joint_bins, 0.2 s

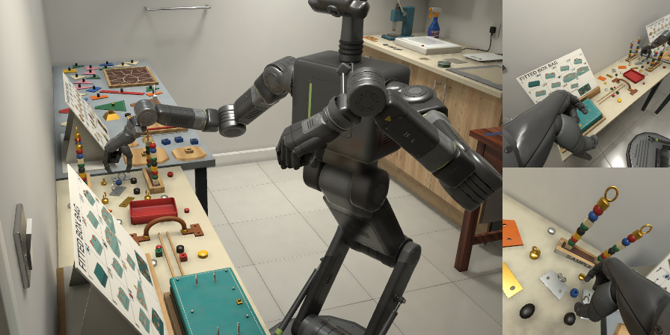R joints -8 48 31 90 34 -70 19, 355 -654 59, -2 -2 -100, 77 -64 -1, 29, tips 15 16 125, 15 77 126, 6 44 74, -9 41 66, -22 39 60. L joints 75 52 -39 99 103 -91 15, 430 201 375, -27 -28 -92, -76 65 2, 29, tips 15 -16 124, 15 -78 125, 6 -44 74, -10 -41 66, -22 -39 59. Torso joints 344. Base. Camera 1232 872 826, -64 -65 -41, -71 70 1

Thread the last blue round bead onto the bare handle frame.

129 128 127 127 127 129 129 77 128 128 128 128 128 128 128 128 128 128 128 128 128 128 128 128 128 128 128 128 128 128 78 128 128 128 128 128 128 128 128 128 128 128 128 128 128 128 128 128 128 128
